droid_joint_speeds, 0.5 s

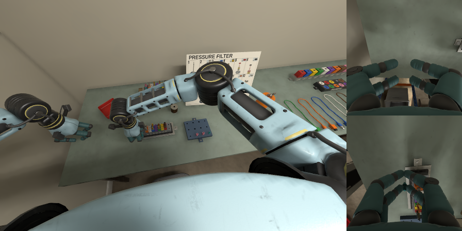R joints 85 -9 -109 80 -91 72 -85, 369 121 76, 0 0 -100, 100 -10 0, 0, tips 19 -7 131, 19 6 130, -19 11 131, -19 -9 131. L joints 89 84 -102 121 -97 79 -53, 382 351 137, 0 0 -100, 0 -100 0, 20, tips 19 18 109, 19 -18 109, -19 -18 109, -19 18 109. Torso joints 798. Base. Head -11 58. Camera 121 -10 623, 52 -10 -85, -19 -98 0

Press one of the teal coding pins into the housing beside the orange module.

[-0.05, -0.04, -0.01, -0.22, 0.02, -0.01, -0.18, 1.00, 0.000, 0.000, 0.000, 0.000, 0.000, 0.000, 0.000, 0.000, 0.000, 0.000, 0.000, 0.000, 0.00, 0.00, 0.00, 0.00, 0.00, 0.00, 0.00, 0.82, 0.000, 0.000, 0.000, 0.000, 0.000, 0.000, 0.000, 0.000, 0.000, 0.000, 0.000, 0.000, 0.000, 0.000, 0.000, 0.000, 0.00, 0.00]
